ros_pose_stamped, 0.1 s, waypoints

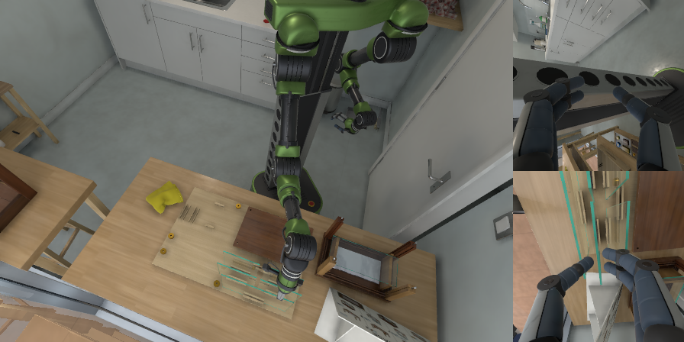R 698 -459 1056, -1 1 -100, -77 64 1, 13, tips 0 -16 145, 12 14 147, -12 15 147. L -12 188 953, -84 -21 -50, 42 33 -84, 41, tips 0 30 146, 12 -29 146, -12 -29 147. Base. Camera 815 -663 2038, -50 24 -83, 34 94 6
right_pose: {position: {x: 0.6979, y: -0.4594, z: 1.0557}, orientation: {x: 0.424, y: -0.906, z: -0.006, w: 0.004}}
right_gripper: {position: 0.0129}
right_thumb: {thumb_x: 0.0000, thumb_y: -0.0157, thumb_z: 0.1454}
right_index: {index_x: 0.0115, index_y: 0.0141, index_z: 0.1467}
right_middle: {middle_x: -0.0115, middle_y: 0.0146, middle_z: 0.1469}
left_pose: {position: {x: -0.0119, y: 0.1878, z: 0.9526}, orientation: {x: -0.457, y: -0.736, z: 0.357, w: 0.349}}
left_gripper: {position: 0.0414}
left_thumb: {thumb_x: 0.0000, thumb_y: 0.0299, thumb_z: 0.1457}
left_index: {index_x: 0.0115, index_y: -0.0285, index_z: 0.1462}
left_middle: {middle_x: -0.0115, middle_y: -0.0287, middle_z: 0.1466}
base: {forward: 0.0000, left: 0.0000, turn_left: 0.000}

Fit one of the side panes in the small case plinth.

right_pose: {position: {x: 0.6979, y: -0.4594, z: 1.0257}, orientation: {x: 0.426, y: -0.905, z: -0.006, w: 0.001}}
right_thumb: {thumb_x: 0.0000, thumb_y: -0.0155, thumb_z: 0.1457}
right_index: {index_x: 0.0115, index_y: 0.0144, index_z: 0.1468}
right_middle: {middle_x: -0.0115, middle_y: 0.0149, middle_z: 0.1470}
left_pose: {position: {x: -0.0116, y: 0.1884, z: 0.9525}, orientation: {x: -0.461, y: -0.735, z: 0.356, w: 0.347}}
left_gripper: {position: 0.0409}
left_thumb: {thumb_x: 0.0000, thumb_y: 0.0297, thumb_z: 0.1457}
left_index: {index_x: 0.0115, index_y: -0.0286, index_z: 0.1461}
left_middle: {middle_x: -0.0115, middle_y: -0.0284, middle_z: 0.1465}
base: {forward: -0.0001, left: -0.0002, turn_left: 0.000}
